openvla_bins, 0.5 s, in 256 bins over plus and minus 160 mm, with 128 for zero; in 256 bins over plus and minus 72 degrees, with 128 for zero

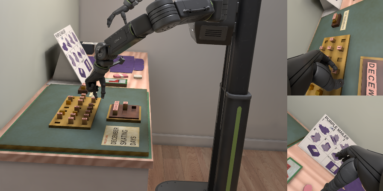R -140 -378 1984, -6 95 30, -100 -5 -2, 81, tips 13 -10 103, 18 89 104, 3 90 105, -11 90 102, -24 88 86. L -181 1 1481, 12 98 13, 73 0 -68, 15, tips 13 -20 104, 13 -59 106, 6 -37 62, -8 -34 55, -18 -33 50. Base. Camera 1343, 6 -95 -30

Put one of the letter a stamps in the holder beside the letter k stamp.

128 128 128 128 128 128 255 128 128 128 128 128 128 128 128 128 128 128 128 128 128 128 110 136 127 137 76 130 48 128 128 128 128 128 128 128 128 128 128 128 128 128 128 128 128 128 128
